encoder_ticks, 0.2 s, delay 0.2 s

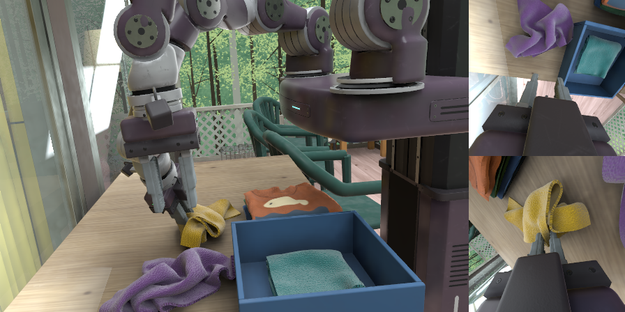R joints -35 73 3 78 -18 55 -105, 385 -27 52, -23 -47 -85, 36 77 -53, 15. L joints 8 39 -6 131 -2 20 -98, 368 234 190, -6 0 -100, -100 3 6, 36. Torso joints 800. Base. Camera 307 716 373, -5 -96 -26, -99 8 -8
1645,2883,2085,2940,1840,2670,857,15,2138,2490,1975,3541,2027,2272,933,36,800,0,0,2048

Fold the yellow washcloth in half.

1643,2882,2086,2940,1843,2663,858,7,2137,2490,1975,3541,2027,2272,933,36,800,0,0,2048
